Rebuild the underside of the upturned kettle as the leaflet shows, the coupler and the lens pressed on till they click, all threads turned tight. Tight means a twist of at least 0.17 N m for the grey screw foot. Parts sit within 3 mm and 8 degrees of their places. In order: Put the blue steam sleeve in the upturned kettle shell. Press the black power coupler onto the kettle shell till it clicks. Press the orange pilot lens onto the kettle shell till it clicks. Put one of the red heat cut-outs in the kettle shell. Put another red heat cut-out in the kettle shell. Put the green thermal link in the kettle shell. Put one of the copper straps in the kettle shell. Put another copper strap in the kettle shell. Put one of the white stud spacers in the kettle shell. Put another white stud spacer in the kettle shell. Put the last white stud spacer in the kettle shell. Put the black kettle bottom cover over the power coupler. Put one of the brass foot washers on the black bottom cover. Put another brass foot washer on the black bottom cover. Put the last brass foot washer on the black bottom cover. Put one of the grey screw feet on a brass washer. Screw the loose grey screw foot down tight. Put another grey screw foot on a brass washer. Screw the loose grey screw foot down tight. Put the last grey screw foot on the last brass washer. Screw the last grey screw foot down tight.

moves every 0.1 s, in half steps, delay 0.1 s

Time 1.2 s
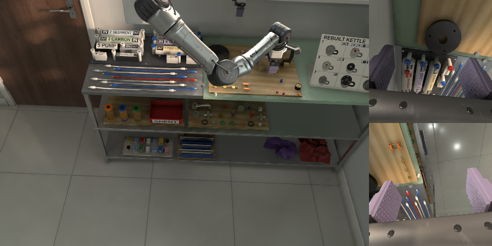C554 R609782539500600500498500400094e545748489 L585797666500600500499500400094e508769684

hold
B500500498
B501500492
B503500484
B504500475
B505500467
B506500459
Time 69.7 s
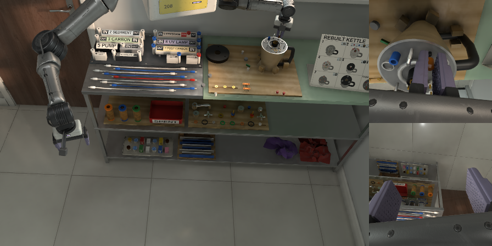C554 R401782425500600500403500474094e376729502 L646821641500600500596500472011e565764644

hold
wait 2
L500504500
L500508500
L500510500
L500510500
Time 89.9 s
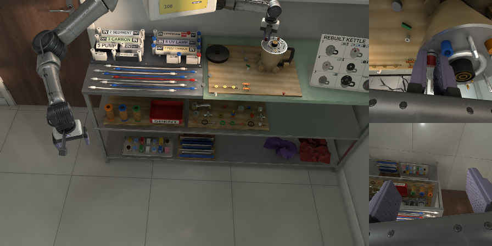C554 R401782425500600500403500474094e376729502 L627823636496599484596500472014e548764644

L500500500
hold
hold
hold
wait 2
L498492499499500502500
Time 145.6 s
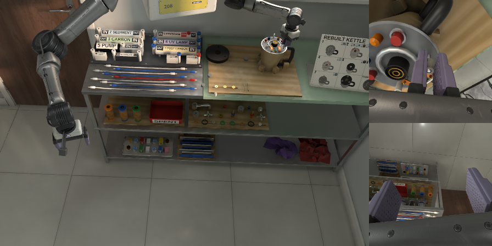C554 R401782425500600500403500474094e376729502 L653821622501600501547500412012e574763644

L500510500
L500510500
L500510500
L500508500
L500504500500500500505
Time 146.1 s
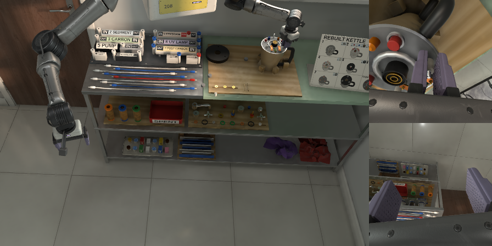C554 R401782425500600500403500474094e376729502 L653824622501600501547500411012e574764643

hold
hold
hold
hold
hold
L498482499
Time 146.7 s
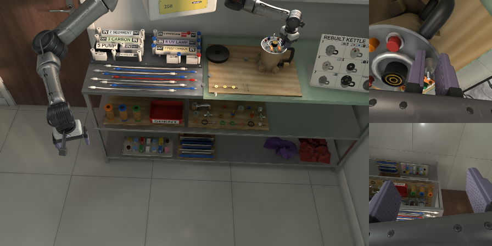C554 R401782425500600500403500474094e376729502 L653824622501600501547500412017e574764643

L492462497500504500500
L471454486500510500500
L446462470500516500500
L421480456500522500500
L408496450499528502507
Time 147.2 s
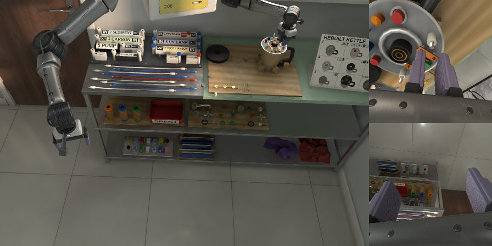C554 R401782425500600500403500474094e376729502 L645815618502600501539500408017e570762647

L405512448499530502500
L408520447499528502500
L410530448500528500500
L410538451500526500500
L412546452499526502500
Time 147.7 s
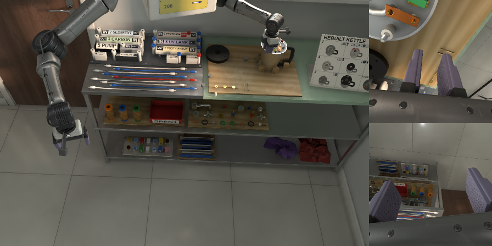C554 R401782425500600500403500474094e376729502 L621820605502600501514500401024e554761648

L415550454499526502500
L418552454499526502500
L416552453500526500500
L416552453500526500500
L415550454500524500500
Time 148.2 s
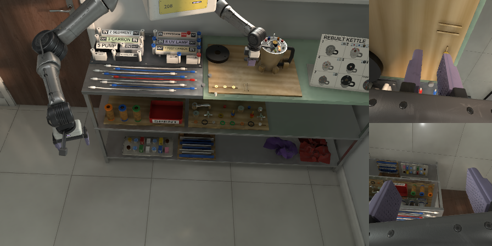C554 R401782425500600500403500474094e376729502 L599833593501600500491500400024e541762645

L417550455499524502500
L416552453499526502500
L416552453500526500500
L416550453500526500500e489508483
L415550454499524502500e505508492
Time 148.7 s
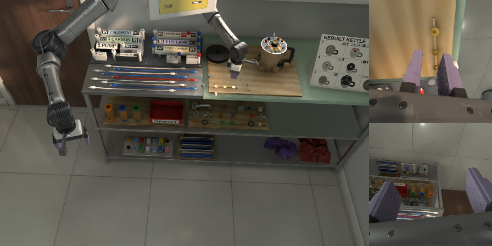C554 R401782425500600500403500474094e376729502 L575847579501600500467500406024e531764638

L419550456500524500500e501512484
L421548456500524500500e504516479
L425544458499522502500e513518480
L445534471501518503500e511514483
L463522480500512500500e501512484
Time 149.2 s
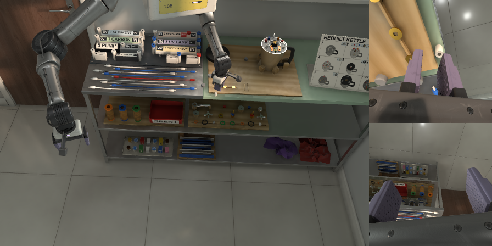C554 R401782425500600500403500474094e376729502 L557858570500600500450500414024e532767635

L480510490500506500500e497506491
L493504496
hold
hold
L502510501
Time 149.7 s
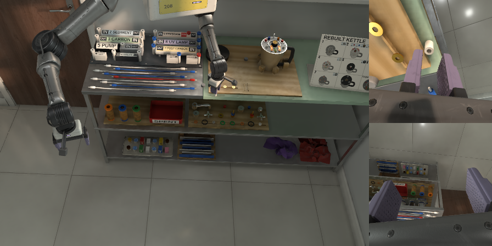C554 R401782425500600500403500474094e376729502 L553861568500600500446500416024e532769632

L503518502
L503522502
L502522504
L501520503
L500516500
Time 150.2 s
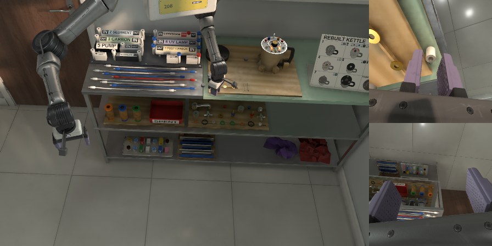C554 R401782425500600500403500474094e376729502 L554865568500600500446500416024e533770631

L500510500
hold
hold
L501500498500500500485
hold
L500500500
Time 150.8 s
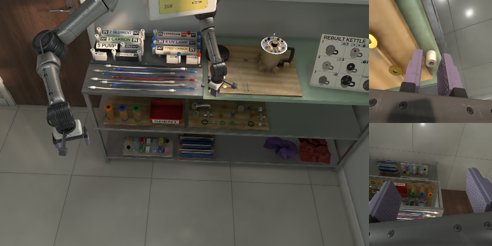C554 R401782425500600500403500474094e376729502 L554867568500600500446500416024e534771630

hold
hold
hold
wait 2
L500480500
L502458501
